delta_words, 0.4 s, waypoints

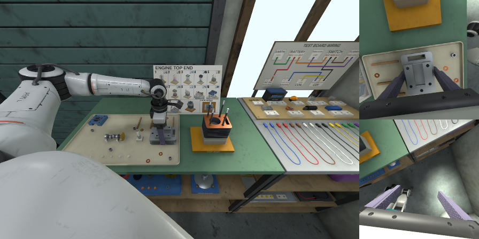R 438 206 25, 0 100 0, 83 0 -56, 128. L -82 472 410, 0 100 0, 1 0 -100, 92. Base. Head 34 42. Camera 505, 0 67 74, 100 0 0

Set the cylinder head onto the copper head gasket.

L up 35 close 10 B500500500
